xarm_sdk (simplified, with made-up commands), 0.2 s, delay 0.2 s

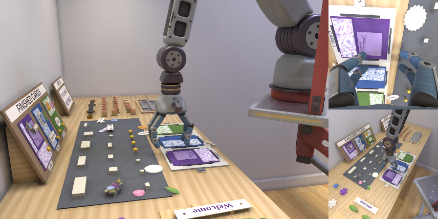R 553 297 43, 0 0 -100, 68 73 0, 76, tips 18 -46 146, 18 46 146, -18 46 147, -18 -47 146. Base. Camera 142 1018 351, 50 -83 -24, -86 -52 0
arm.set_servo_cartesian([552.9, 297.0, 42.9, -179.8, -0.2, 136.9])
arm.set_gripper_position(511)
arm.move_thumb(18.4, -45.8, 146.2)
arm.move_index(18.4, 46.0, 146.3)
arm.move_middle(-18.4, 46.0, 146.5)
arm.move_ring(-18.4, -47.0, 146.3)
base.move(0.0, 0.0, 0.0)

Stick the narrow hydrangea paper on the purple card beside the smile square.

arm.set_servo_cartesian([655.7, 275.5, 51.2, -179.8, -0.4, 151.8])
arm.set_gripper_position(514)
arm.move_thumb(18.4, -46.0, 146.2)
arm.move_index(18.4, 46.4, 146.3)
arm.move_middle(-18.4, 46.6, 146.5)
arm.move_ring(-18.4, -46.6, 146.3)
